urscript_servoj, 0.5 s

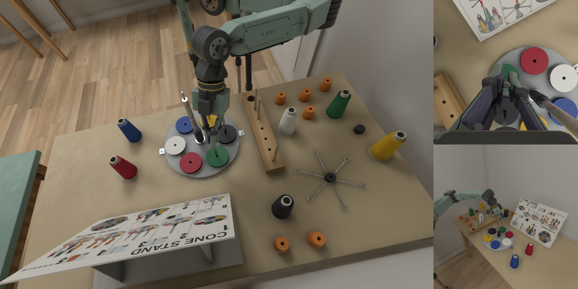R joints -48 93 77 118 97 81 139, 729 -132 141, 37 -20 -91, -50 -87 -1, 7. Torso joints 601. Base. Camera 1045 -108 646, -50 -2 -87, 18 97 -13
servoj([-0.8332, 1.6281, 1.3467, 2.0592, 1.7016, 1.4175, 2.4211])
rq_move(241)
set_torso([0.601])
set_base([0.000, 0.000, 0.0000])

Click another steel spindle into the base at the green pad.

servoj([-0.8376, 1.6147, 1.3662, 2.0630, 1.7193, 1.4026, 2.4283])
rq_move(255)
set_base([0.000, 0.000, -0.0001])
